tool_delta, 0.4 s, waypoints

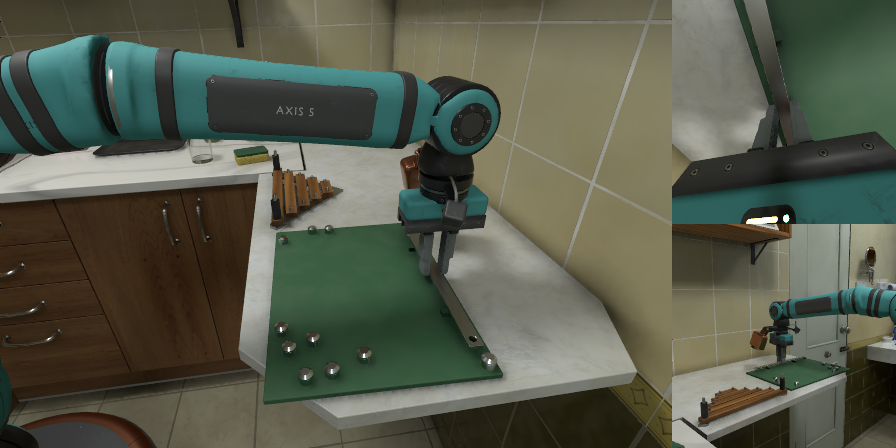R 140 328 450, 0 100 1, -99 0 -11, 18. Camera 1270, -1 49 87, 100 3 0

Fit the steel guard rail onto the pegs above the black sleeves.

R467527430500501500483
